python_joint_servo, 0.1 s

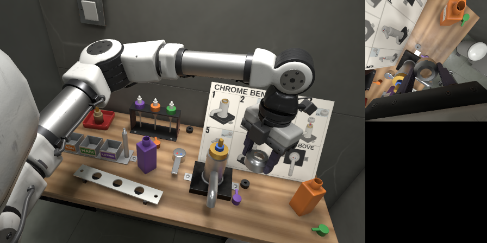R joints -1 102 80 97 78 98 125, 580 -384 162, 1 0 -100, -68 -74 0, 54. Torso joints 550. Base. Camera 169 -269 557, 77 13 -62, 22 -97 8
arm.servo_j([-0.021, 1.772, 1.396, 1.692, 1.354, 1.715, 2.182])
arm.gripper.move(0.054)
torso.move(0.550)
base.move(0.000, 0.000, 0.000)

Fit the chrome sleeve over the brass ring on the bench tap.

arm.servo_j([-0.125, 1.816, 1.330, 1.721, 1.289, 1.768, 2.138])
arm.gripper.move(0.044)
